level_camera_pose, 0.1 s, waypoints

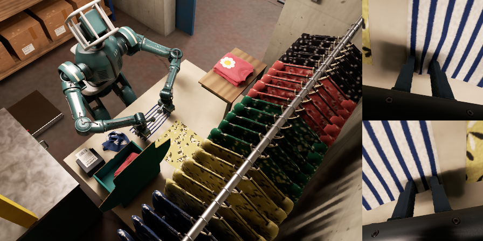R -199 1487 822, 1 100 0, 75 -1 -66, 25. L -56 1487 1003, 1 100 0, -75 0 66, 26. Base. Camera 1501, 2 84 54, 100 -3 0
R450872456501600500575499434025 L486872501501600500425500566026 B500500500

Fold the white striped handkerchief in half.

R450872456501600500575499434021 L486873501500600501425500566021
